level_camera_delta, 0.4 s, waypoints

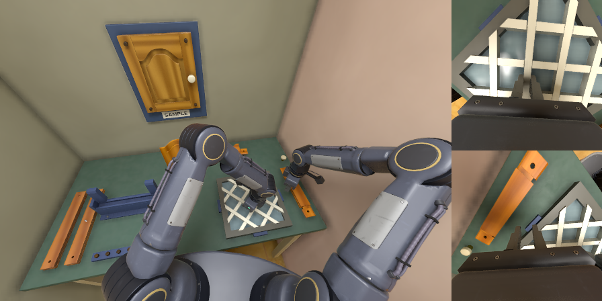R 293 688 403, 0 100 0, -57 0 -82, 23. L 103 742 342, -18 98 12, 57 0 82, 13. Base. Camera 769, 0 74 68, 100 0 0

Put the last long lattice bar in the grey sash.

R500500500 L501501500500500500515 B500500500
